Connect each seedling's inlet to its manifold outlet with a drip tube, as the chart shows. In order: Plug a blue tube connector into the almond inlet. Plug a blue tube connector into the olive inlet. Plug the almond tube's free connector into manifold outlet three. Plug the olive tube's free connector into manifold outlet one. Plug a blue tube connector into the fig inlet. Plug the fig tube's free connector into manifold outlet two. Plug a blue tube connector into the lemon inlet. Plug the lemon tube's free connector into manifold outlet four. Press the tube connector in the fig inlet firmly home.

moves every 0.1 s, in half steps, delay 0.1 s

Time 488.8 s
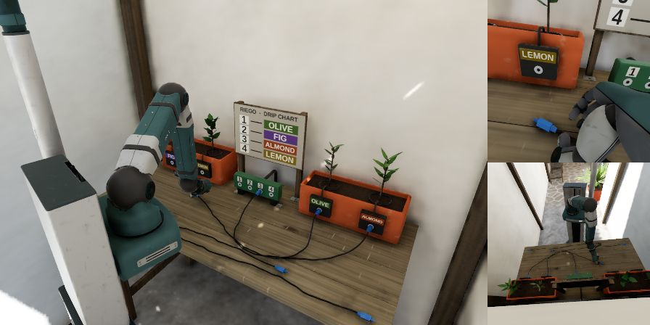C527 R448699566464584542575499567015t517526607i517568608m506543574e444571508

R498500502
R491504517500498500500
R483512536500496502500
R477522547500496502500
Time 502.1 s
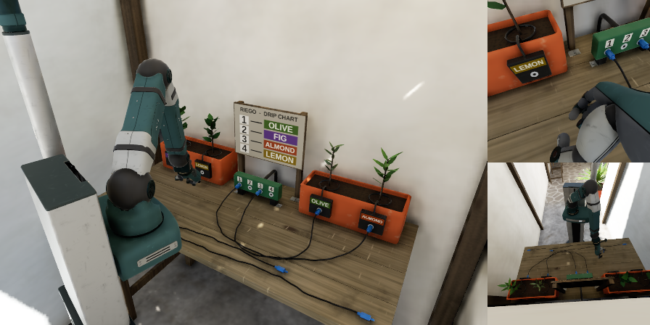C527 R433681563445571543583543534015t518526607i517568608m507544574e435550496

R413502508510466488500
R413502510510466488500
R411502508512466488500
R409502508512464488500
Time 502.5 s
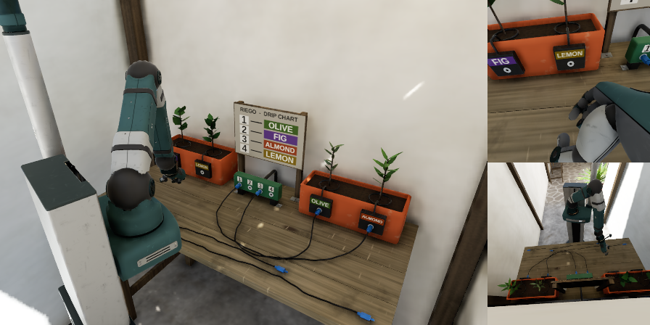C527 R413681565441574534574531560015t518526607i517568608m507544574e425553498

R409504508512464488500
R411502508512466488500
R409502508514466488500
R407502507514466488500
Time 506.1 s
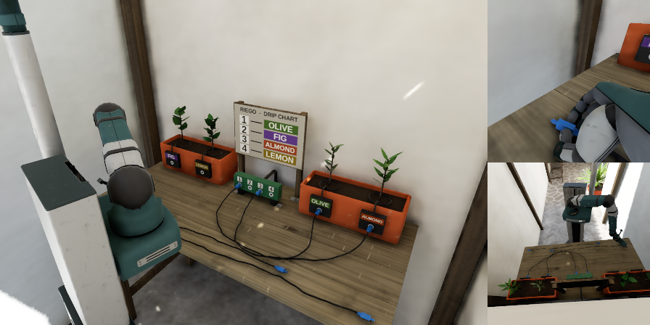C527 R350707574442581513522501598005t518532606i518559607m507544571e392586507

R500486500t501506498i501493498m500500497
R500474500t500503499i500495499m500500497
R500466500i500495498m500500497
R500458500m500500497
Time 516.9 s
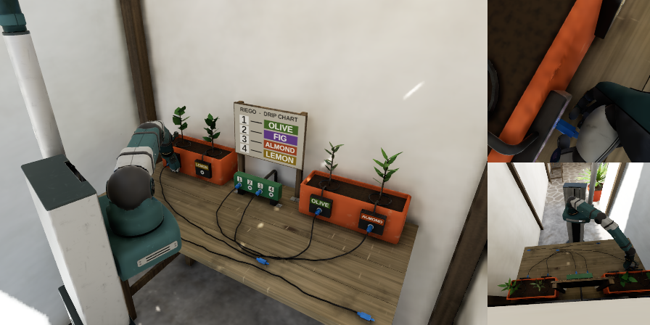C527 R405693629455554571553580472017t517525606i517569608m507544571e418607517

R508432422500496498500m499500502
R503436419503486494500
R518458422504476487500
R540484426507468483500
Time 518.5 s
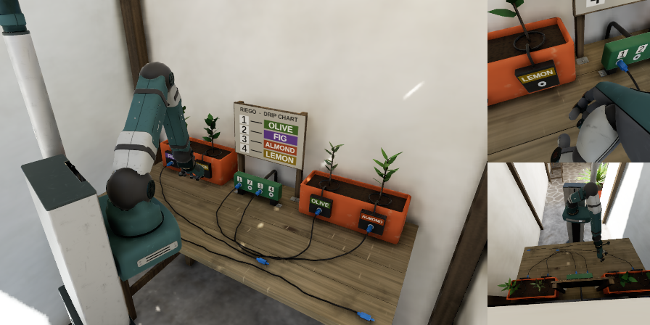C527 R439680570447573543584539537016t517526606i517568608m506543574e436553498

R555500433501474470500
R553500434502474468500
R553500434500476467500
R555500435500476467500
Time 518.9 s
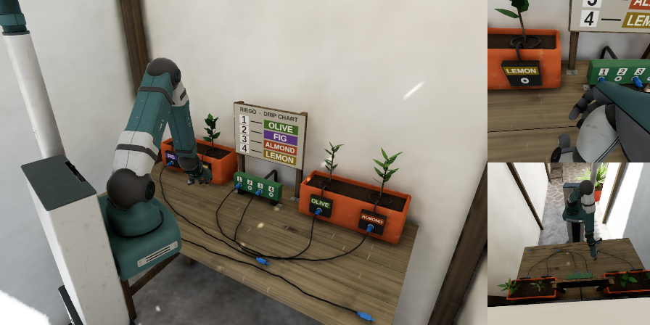C527 R450680556457583535582520553016t517526606i517568608m506543574e442549493

R555500435498478467500
R555500435496478467500
R557500435496480467500
R557500435494480464500
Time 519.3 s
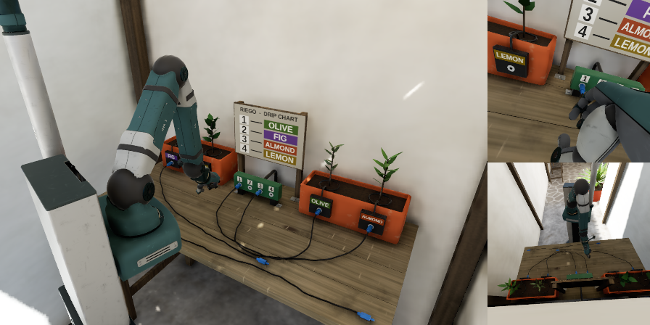C527 R462681543473592528575502566016t517526606i517568608m506543574e449547489

R557500435492482464500
R559502435492482464500
R560502438490484464500
R560502438488484465500
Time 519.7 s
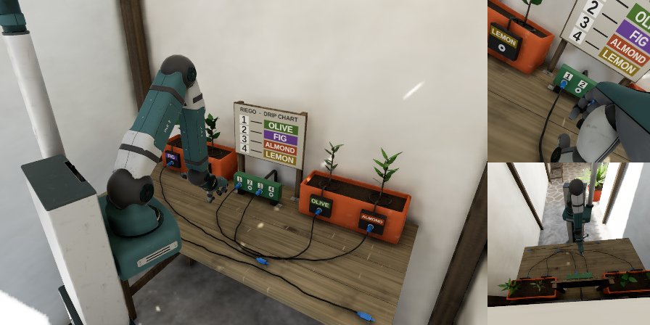C527 R476681528497598520563486576016t517526606i517568608m506543574e457546485

R561502436486486465500
R563502436486486465500
R564502437484488465500
R564502437482488464500
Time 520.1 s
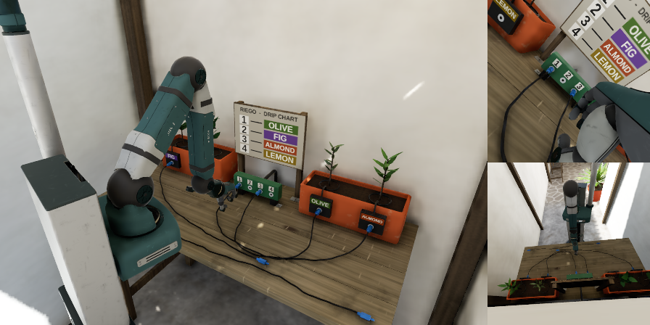C527 R487681517517598513552480583016t517526606i517568608m506543574e463547481

R565502435480490466500
R565504433480492466500
R565504433478492465500
R564504430478492467500
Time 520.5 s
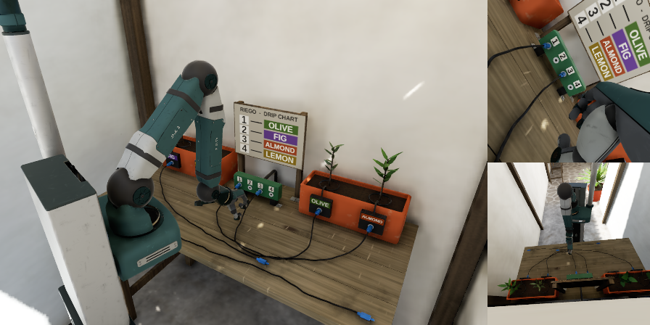C527 R502682502542591500540481590016t517526606i517568608m506543574e473550476

R560504428475494469500
R557508421473496469500
R551518412473498471500
R542530406474502473500
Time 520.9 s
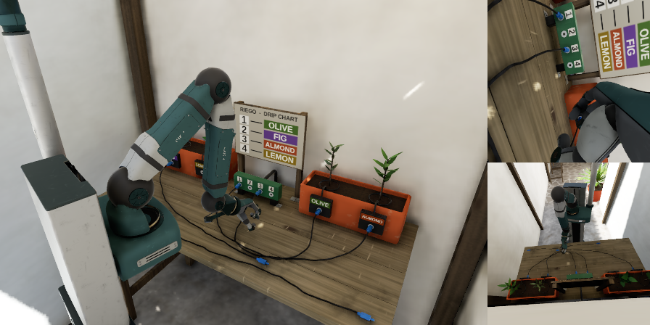C527 R513683488559580489534489594016t517526606i517568608m506543574e480553471

R532548404477506480500
R521560410482510487500
R511564427491512492500
R505554448496512497500
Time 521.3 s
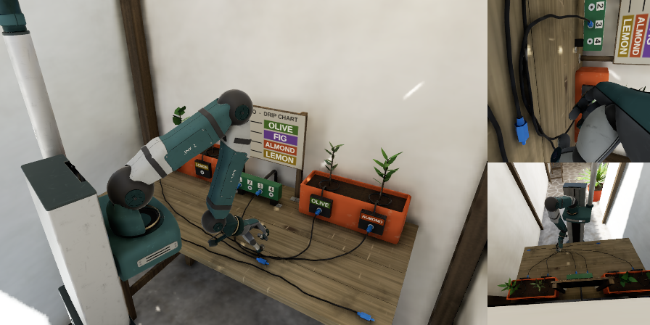C527 R519692470567570475537498593016t517526606i517568608m506543574e494566466

R501530474
hold
R500500498
hold
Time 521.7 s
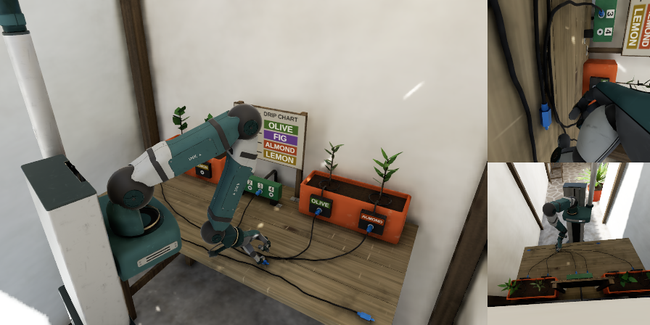C527 R519698465567569472541498591016t517526606i517568608m506543574e500575463

hold
R488520508502498498500
R479538514504496499500
R483546513504496499500
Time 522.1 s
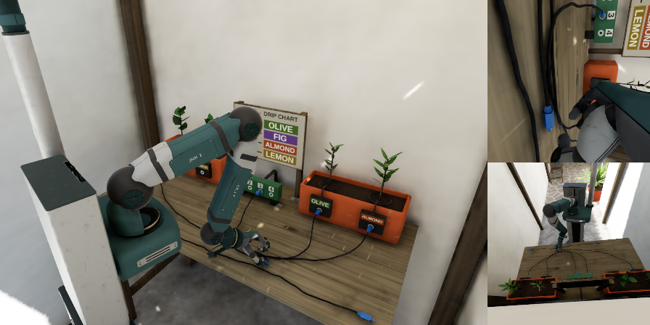C527 R517702466567569474539497592016t517526606i517568608m506543574e502581465

R493540507
R498526502
hold
Rt501505500i501496501
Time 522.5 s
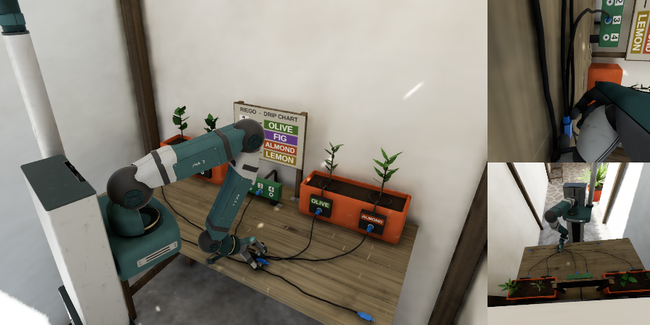C527 R516706467568569475539494592016t517526606i517569607m506543574e503587467

hold
Ri500496501
Ri501495500
Ri501495500
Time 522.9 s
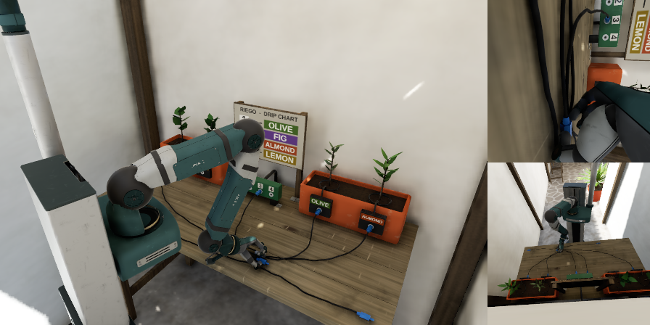C527 R516706467568569476539494592011t517530607i517567608m506543574e503587467

Rt501502500i501495500
Rt501497500i501495500
Ri501495500
Ri501494500
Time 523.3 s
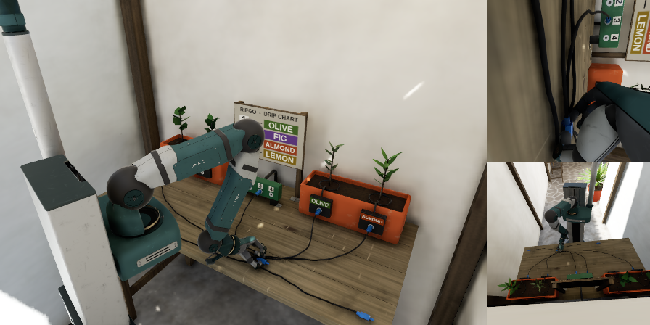C527 R516706468568569475539494592009t517530606i518563608m506543574e503587467

Rt501501500i501498499
Rt501505498i501495497m500500498
Rt501504500i500499499m501500500
Rt501505500
Rm500500501
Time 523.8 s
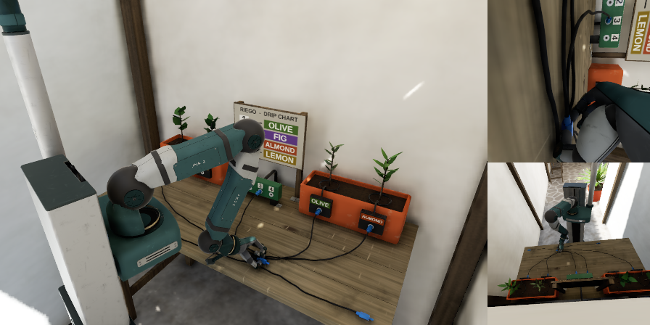C527 R516706468568569475539495592007t517531606i518562608m506543573e503587467

hold
Rt500501500i500499500
Rt501502498i501495498m500500499
Rt501506496i501492496m500500497
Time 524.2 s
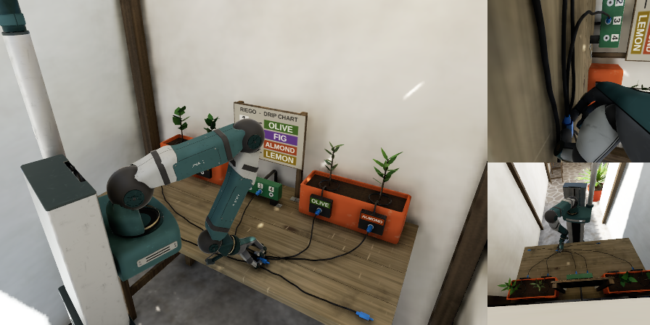C527 R516706467568569475539495592005t517533606i518563608m506543574e503587467

R500504498t502509496i502489495
R500498498m500500497
R498490498m500500497
R500478498m500500497
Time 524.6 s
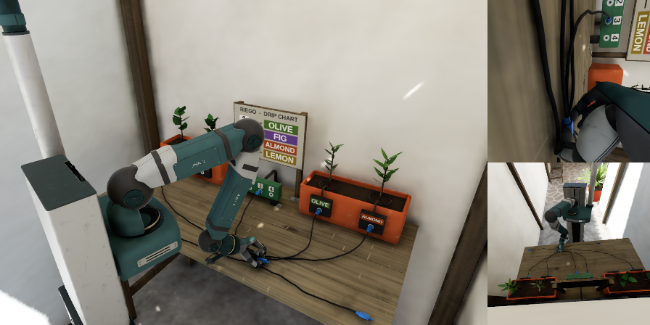C527 R516706467568569475539495592004t518534606i518561607m506543570e503586467

R500466498t500506497i501493497m500500497
R500458498t500504498i501495499m500500497
R500458498m500500497
R500472500i501496498m500500497
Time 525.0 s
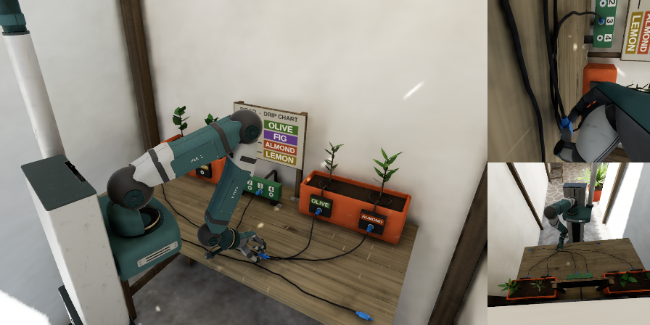C527 R516699467568569475539495592002t518534606i518559607m506543567e501580466

R500488500t500503499i500497499m500500497
Rt500503499i500497499m500501498
Rt500501502i500498502m500500510
Rt500501502i500498502
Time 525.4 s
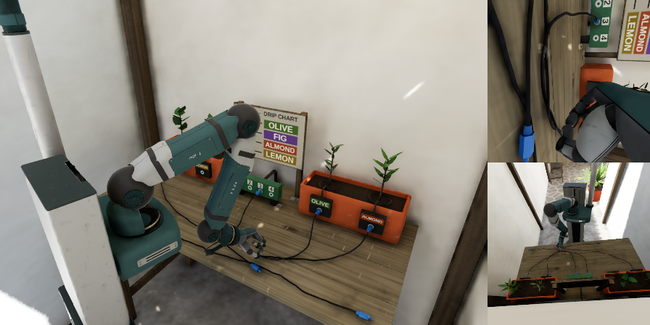C527 R516697467568569475539495592000t518539604i519555606m506544564e499575465

Rt499502502i500497502
Rt499490500i498511500m500500502
Rt499486501i498515500m500500501
hold
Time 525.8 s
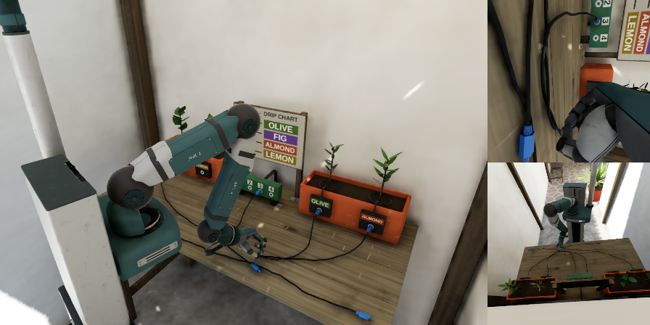C527 R516697467568569475539495592000t517536606i518558608m506543574e500575465

Rt500493500
hold
hold
R502502500500500502500
R506506503501502506500
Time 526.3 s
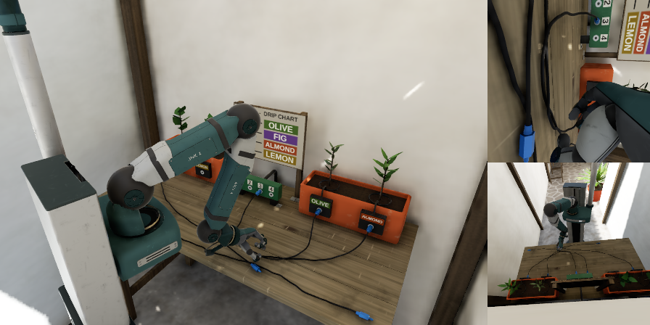C527 R516697467568569475539495592015t517526606i517568608m506543574e500575465

R509508504501504508500
R508504503501502506500
hold
hold
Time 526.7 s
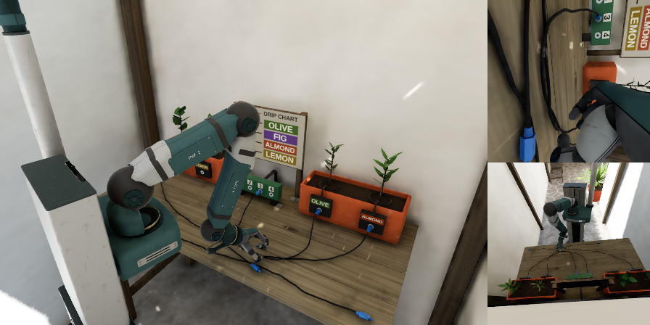C527 R517698468564572474540497591016t517526606i517568608m506543574e499574465

hold
B498500500
B488500500
B475500500
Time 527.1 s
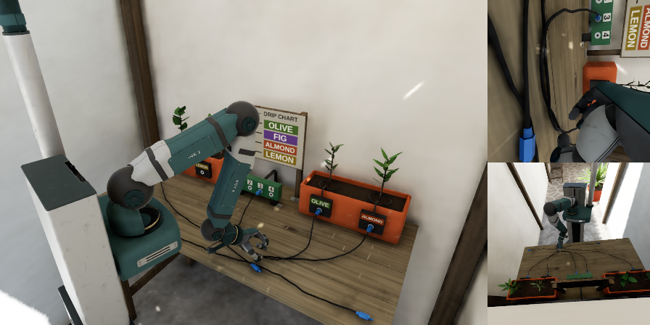C527 R516698467564572474540497591016t517526606i517568608m506543574e498574464

R496498497500500500500 B468500500
B474500500
hold
hold
